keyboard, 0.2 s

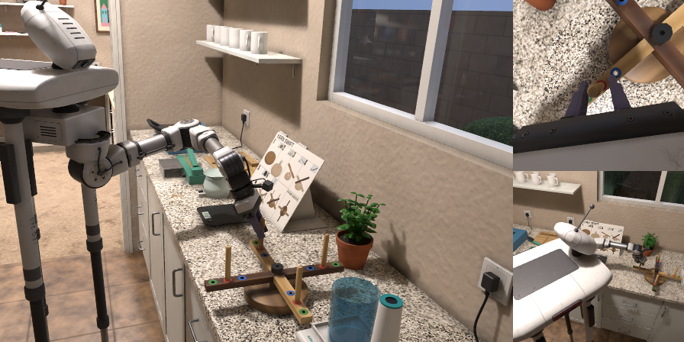R 42 613 1231, 44 89 -9, -19 0 -98, 33. Base. Camera 1626, 1 33 95, 100 -4 0

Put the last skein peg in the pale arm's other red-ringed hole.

> a2 r23
